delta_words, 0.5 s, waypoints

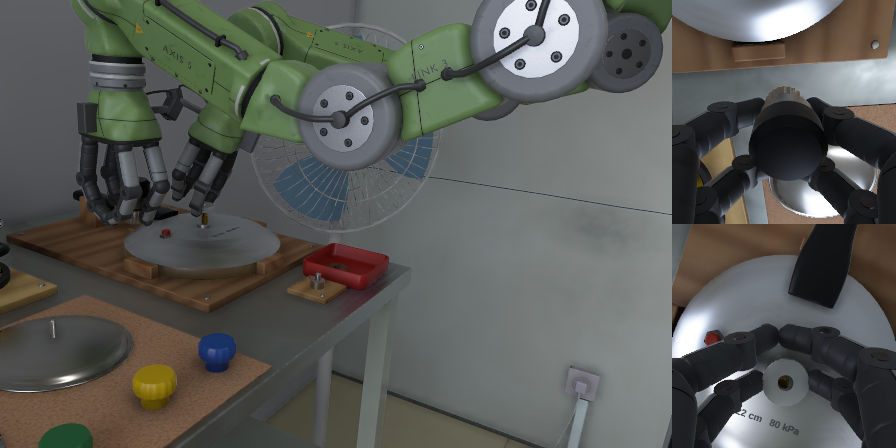R -192 242 849, -37 93 6, 14 0 99, 0, tips 18 -10 143, 18 4 142, -18 22 147, -18 -21 147. L -239 224 688, 0 100 0, 83 0 -56, 19, tips 19 18 145, 18 -17 145, -18 -5 140, -18 5 141. Base. Camera 321, 2 30 95, 100 -8 0

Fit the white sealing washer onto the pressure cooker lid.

R right 4 down 18 near 2t500501500i500499500m500482494r500518494 L up 1 close 15t499466481i498547467m500531479r500469477 B501500500
